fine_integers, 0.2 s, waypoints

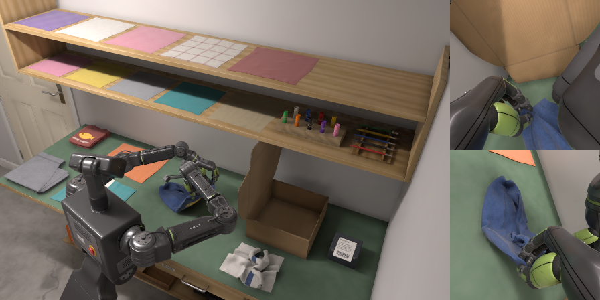R 470 2 155, 0 -24 -97, 61 77 -19, 2, tips 15 41 122, 21 58 125, 4 57 125, -13 52 121, -28 54 110. L 602 7 157, 1 -27 -96, -67 71 -21, 0, tips 16 -42 123, 21 -56 125, 4 -56 125, -13 -51 122, -28 -53 110. Base. Camera -423 -1023 1384, 60 55 -58, 68 -74 0
46998,181,15469,9745,28803,-3486,188,1545,4061,12238,2148,5803,12508,378,5694,12494,-1261,5230,12108,-2771,5427,10959,60232,726,15687,10932,-28273,3898,0,1561,-4230,12289,2096,-5610,12518,434,-5586,12501,-1270,-5072,12196,-2774,-5267,10955,0,0,0

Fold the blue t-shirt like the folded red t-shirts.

47028,317,15697,9751,28799,-3470,0,1638,5132,11820,2082,4948,12204,432,5291,12300,-1262,5224,12109,-2763,5423,10960,60222,871,15876,10921,-28203,3973,0,1718,-5397,11849,1998,-4772,12177,381,-5239,12263,-1270,-5065,12197,-2767,-5263,10956,-2,3,-1
